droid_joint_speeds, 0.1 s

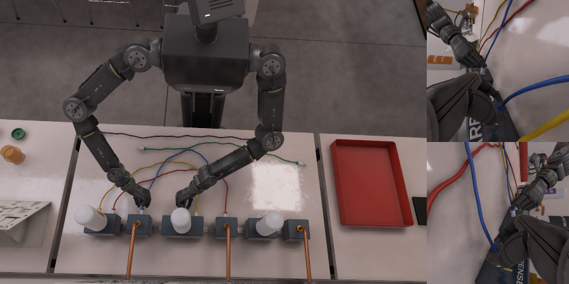R joints 30 53 -80 81 -21 10 15, 457 -238 38, 62 0 -78, 0 100 0, 12, tips 13 22 105, 13 56 106, 6 37 60, -9 34 53, -18 33 47. L joints 28 15 -76 75 9 -24 -21, 457 -63 39, 60 2 -80, -2 100 1, 11, tips 13 -22 105, 13 -56 106, 5 -36 61, -8 -33 53, -18 -33 49. Torso joints 870. Base. Camera 723 -6 1381, -40 4 -92, -3 100 6

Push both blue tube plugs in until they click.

[0.00, 0.00, 0.00, 0.00, 0.00, 0.00, 0.00, 0.85, 0.000, 0.000, 0.000, 0.000, 0.000, 0.000, 0.000, 0.000, 0.000, 0.000, 0.000, 0.000, 0.000, 0.000, 0.000, -0.01, 0.02, 0.00, 0.04, -0.01, -0.01, 0.00, 0.86, 0.000, 0.000, 0.000, 0.000, 0.000, 0.000, 0.000, 0.000, 0.000, 0.001, -0.007, 0.012, 0.000, 0.000, 0.000, 0.000, 0.000, 0.000, 0.00]
